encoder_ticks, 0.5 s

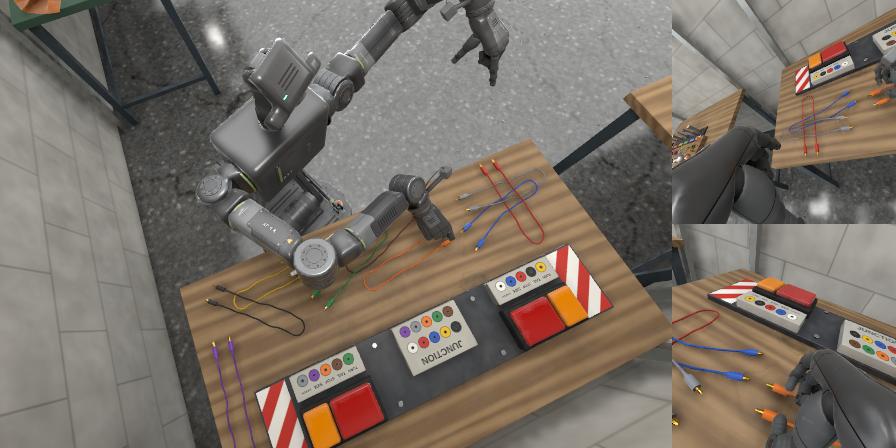R joints 109 -1 -98 87 -123 76 -58, 544 160 891, 12 37 -92, 95 -31 0, 18, tips 17 23 107, 17 69 108, 6 43 74, -10 40 66, -21 39 60. L joints 21 98 40 105 100 -102 20, 355 452 1137, 0 0 -100, -100 0 0, 72, tips 15 12 123, 15 -106 124, 6 -44 75, -10 -40 66, -21 -39 59. Torso joints 181. Base. Camera 517 -243 1781, -23 21 -95, 75 66 -4
3286,2032,932,3038,644,2911,1386,18,17,23,107,17,69,108,6,43,74,-10,40,66,-21,39,60,2283,3160,2502,3238,3190,892,2273,72,15,12,123,15,-106,124,6,-44,75,-10,-40,66,-21,-39,59,181,0,0,2048

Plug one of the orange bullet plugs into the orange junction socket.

3208,2031,938,3035,565,2919,1391,13,17,26,106,17,68,107,6,43,74,-10,40,66,-21,39,60,2284,3160,2503,3237,3191,891,2273,72,15,12,123,16,-106,124,6,-43,74,-10,-40,66,-21,-39,59,181,0,0,2048
